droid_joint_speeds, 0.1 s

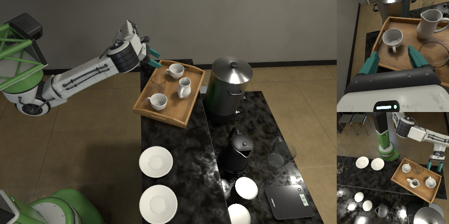R joints 39 111 -106 96 -123 85 107, 940 -80 133, 57 -57 -60, -71 -70 0, 80. Torso joints 573. Camera 225 -726 916, 48 37 -79, 64 -77 3

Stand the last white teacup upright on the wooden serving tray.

[0.07, 0.02, 0.30, 0.09, 0.04, 0.24, -0.13, 0.15, 0.005]
